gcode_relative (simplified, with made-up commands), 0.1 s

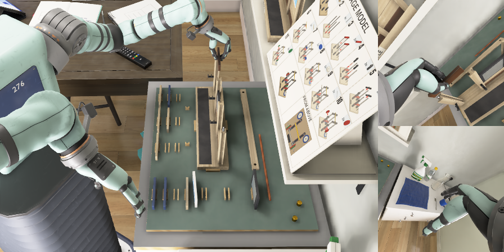R 430 -54 454, 0 0 -100, 100 0 0, 81, tips 13 -10 103, 18 89 104, 3 90 105. L 274 639 234, 3 -6 -100, -85 -53 0, 3, tips 13 -31 104, 18 -46 105, 3 -47 104. Base. Camera 746 -316 1106, -34 56 -76, 85 53 0

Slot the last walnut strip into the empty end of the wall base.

T2 G91 G1 X2.1 Y-3.2 Z-7.6 A-0.8 B0.2 C0.0 S0.0
